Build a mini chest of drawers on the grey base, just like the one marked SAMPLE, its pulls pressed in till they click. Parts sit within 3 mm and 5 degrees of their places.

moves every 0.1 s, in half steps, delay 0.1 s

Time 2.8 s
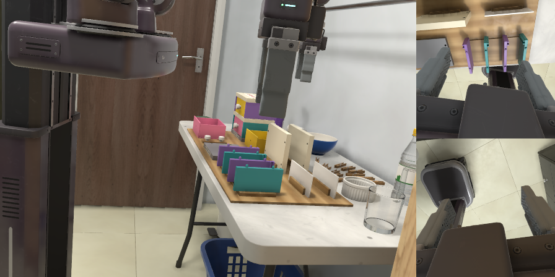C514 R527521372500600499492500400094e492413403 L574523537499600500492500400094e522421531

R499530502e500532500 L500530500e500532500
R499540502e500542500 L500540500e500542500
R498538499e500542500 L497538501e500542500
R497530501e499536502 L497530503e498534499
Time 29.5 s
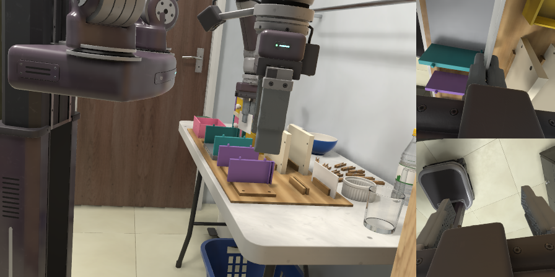C514 R527532372500600499492499400094e492424403 L546568588499600491598502519007e518451570

L498514505
L497512503
L497512501
L499520497506500501500
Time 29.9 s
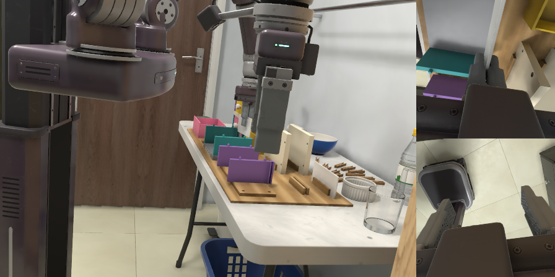C514 R527531372500600499492499400094e492424403 L546572589500600491598502519007e519454571

L501528494511500500500
L499536493513500501500
L497542497510500502500
L498540499
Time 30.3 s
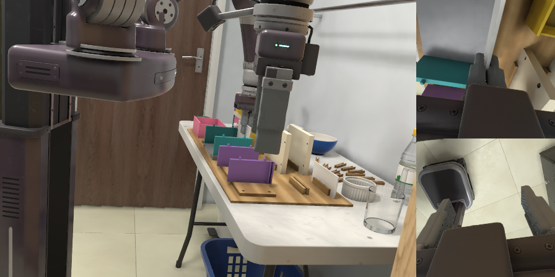C514 R527531372500600499492499400094e492424403 L546580588498600499598502519007e523459570

L498536499
L498524499
L498514499
hold
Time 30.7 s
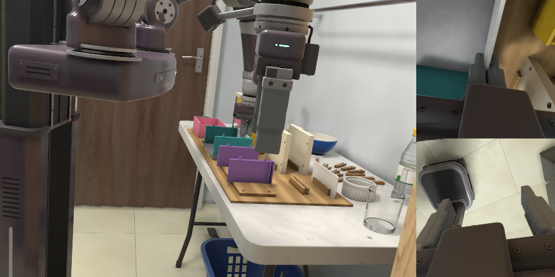C514 R527531372500600499492499400094e492424403 L546586588498600499598502519007e524465571

hold
L498498499500500500516
hold
hold
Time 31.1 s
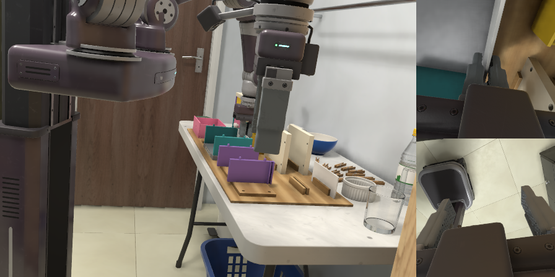C514 R527531372500600499492499400094e492424403 L546586588498600500598502519023e524465571

hold
L497494501
L497474501
L498450499
L498424499
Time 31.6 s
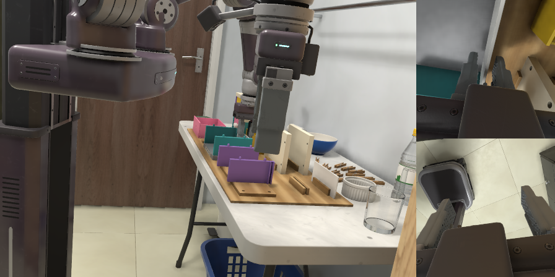C514 R527531372500600499492499400094e492424403 L546582588498600500598502519023e523460570

L501410498500500500523
L507416488
L519430476500500500500
L538456458
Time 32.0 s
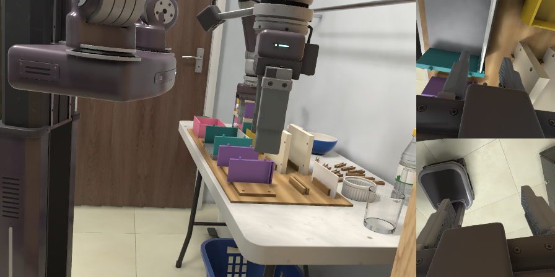C514 R527531372500600499492499400094e492424403 L547565586499600500598501519046e519446564

L553482440
L563494431
L565498426499502497500
L563500425
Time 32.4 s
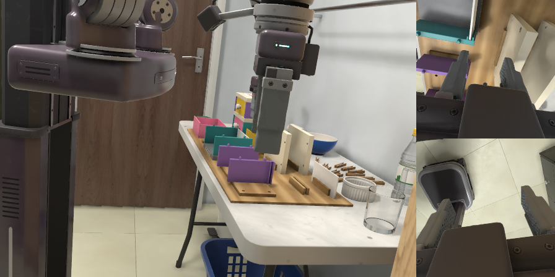C514 R527532372500600499492499400094e492424403 L559561573498600501598502519046e526446554

L559500430
L543508451
L525516472
L509512489
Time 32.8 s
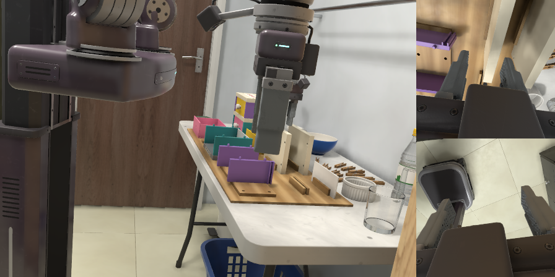C514 R527532371500600499492500400094e492423403 L571562561499600501598501518046e531450547

hold
L498500499
hold
L499500502
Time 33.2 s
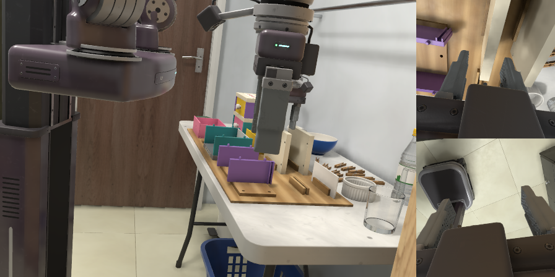C514 R527531372500600499492499400094e492423403 L571563560499600500598501518046e532450547

L500512511
L501528518499500497500
L500540520
L499544517
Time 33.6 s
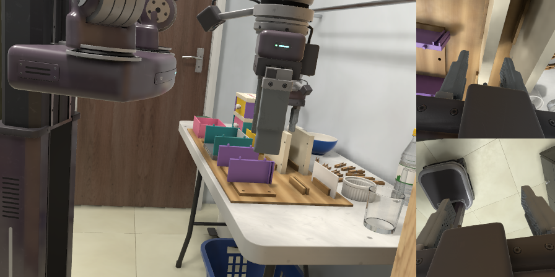C514 R527532372500600500492500400094e492424403 L572568562500600500598500518046e533455549

L500538509
L499530502
L498516499
L497504501
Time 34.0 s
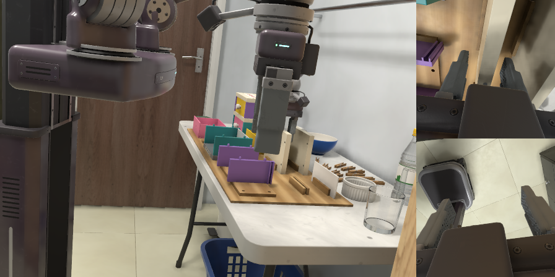C514 R527531372500600499492500400094e492423403 L572576564500600500598500518046e535461551

L497498501
L498498499500502500460
L498498499500502500460
L498498499500500500462
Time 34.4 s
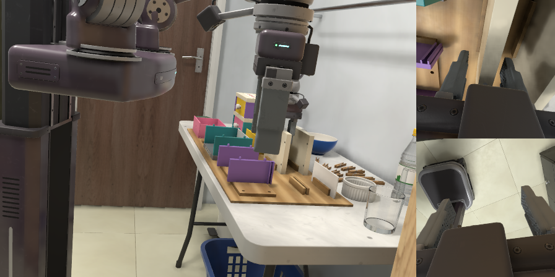C514 R527531372500600499492499400094e492423403 L572576564500600500598500517023e535461551

hold
L499494502
L499476502
L497458501502500496500
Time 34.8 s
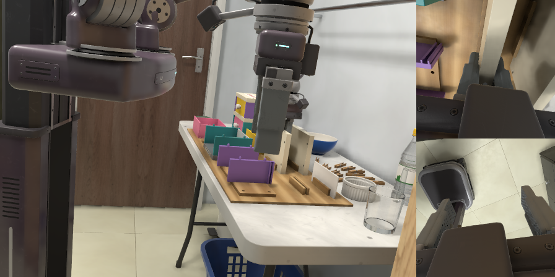C514 R527532372500600499492499400094e492423403 L572575564500600500598500518020e534459551

L492450508505500489500
Re500502500 L487452514508500482500e476444500
L482462521511498474500
L479468528514498469500
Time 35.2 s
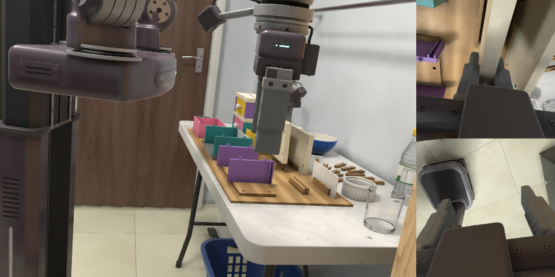C514 R527532372500600500492500400094e492424403 L570566566511599504598488517020e529448551

L476472529514498467500
L476472529517496466500
L476472529517494466500
L476470531516494468500
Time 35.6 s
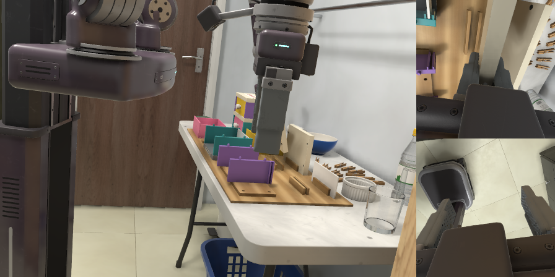C514 R527532372500600500492500400094e492424403 L566560572536592517591462517020e521441552

L476470531518492469500
L476470529519492467500
L475470528519490467500
L473472527518490469500
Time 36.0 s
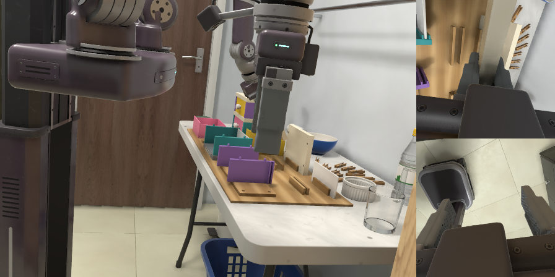C514 R527531372500600499492500400094e492424403 L561553578556577530577438515020e516441554

L466482522514494467500
L459494513511500465500
L449506502506506466500
L441516496503512464500
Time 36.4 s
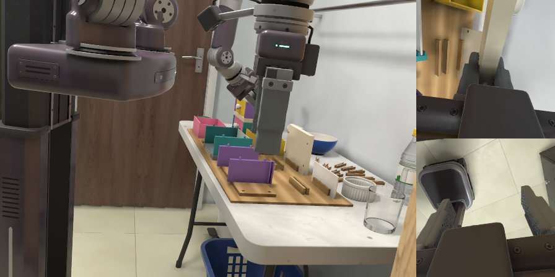C514 R527532372500600500492500400094e492424403 L553551582572558539559420510020e512450563

L437520494501514463500
L438520492501514463500
L436520492501514463500
L434518491501514463500
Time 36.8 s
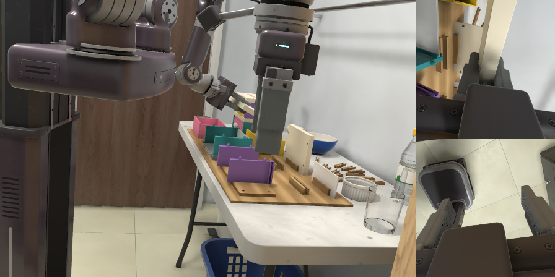C514 R527531372500600500492500400094e492424403 L540555580588535531536407504020e495471582

L432518490501514463500
L432520490500512465500
L432528490501510472500
L435538489503510479500
